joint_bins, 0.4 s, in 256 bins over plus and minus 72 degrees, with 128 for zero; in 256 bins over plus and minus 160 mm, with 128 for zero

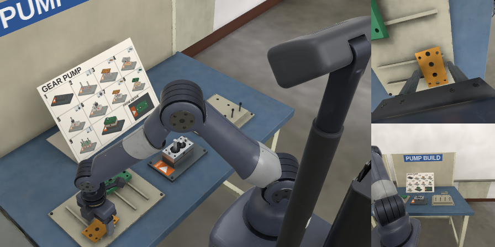R joints -43 51 79 0 50 -53, 427 348 31, 0 0 -100, -99 -12 0, 73. Torso joints 535. Base. Camera -222 700 1081, 49 -55 -67, -74 -68 2

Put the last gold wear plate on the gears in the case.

128 128 128 128 128 128 48 128 128 128 128
